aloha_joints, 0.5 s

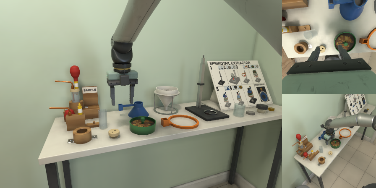R joints 7 46 14 76 -12 55 9, 682 10 126, 8 0 -100, 0 -100 0, 62. Torso joints 469. Base. Camera 80 143 316, 91 -32 -25, -33 -94 1
[0.125, 0.798, 0.237, 1.322, -0.213, 0.964, 0.155, 0.57, 0.469, 0.000, 0.000, 0.000]

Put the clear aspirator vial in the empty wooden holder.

[-0.014, 0.948, 0.218, 1.099, -0.227, 1.013, 0.249, 0.57, 0.469, 0.000, 0.000, 0.000]
